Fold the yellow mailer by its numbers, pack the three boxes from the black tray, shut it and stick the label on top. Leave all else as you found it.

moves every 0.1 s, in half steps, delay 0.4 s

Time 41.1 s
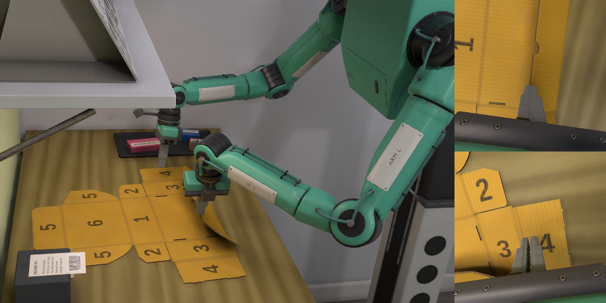C525 R469707655491597480475518595003e554651714 L501703586491595530597501526000e585662521

hold
hold
L508502499499494498500
L511490501499490498500
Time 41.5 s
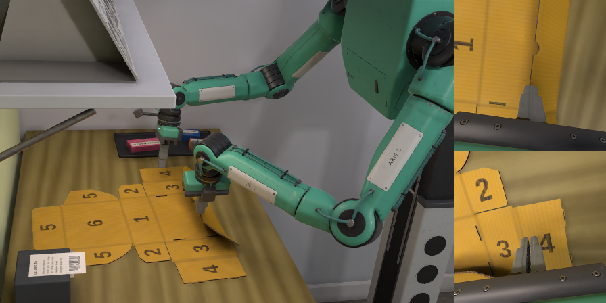C525 R469707655491597480475518595003e554651713 L501703586491595530597501526000e585662521

L523478505
L535468509502498499535
L542464511
R506498498 L549466513499500498540
R516498503 L556478515499500498540e523506494
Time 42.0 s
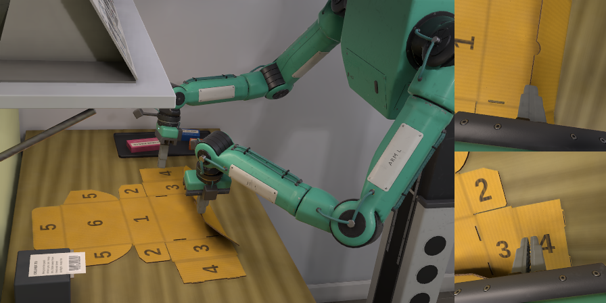C525 R469707655491597480475518595003e554651714 L502701586490595529595501530000e586663521

R528498507500498500500 L556488515500500500520e527508493
R535498509500496500500 L539520508e528508495
R536498507500496500500 L515546499500500500460e520506497
R532498508 L501544496502500499460
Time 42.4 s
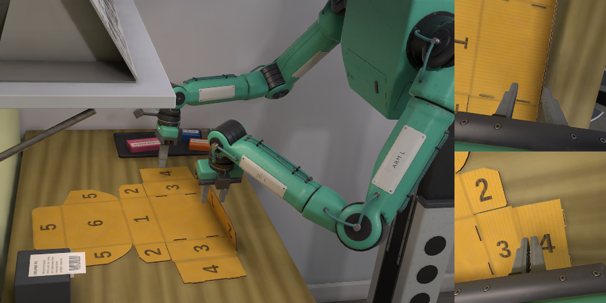C525 R470707655491597480474518595003e555651714 L511694589491595529595500530057e591664520

R533498510500498500500 L497530497502500499474
R532496508500496500500 L495522498
R532498508 L495520498
R521498506 L499512496
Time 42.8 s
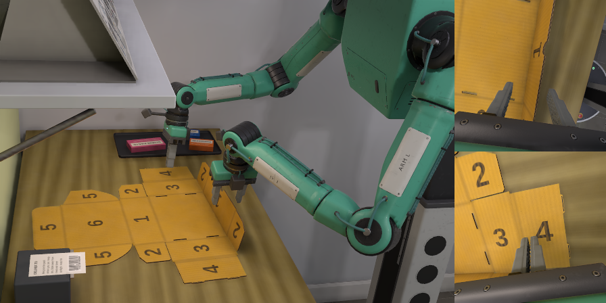C525 R477707657492597479472518594003e560650719 L518699590491595529595500531033e596666519

hold
L501500497
L501500497501500502482
hold
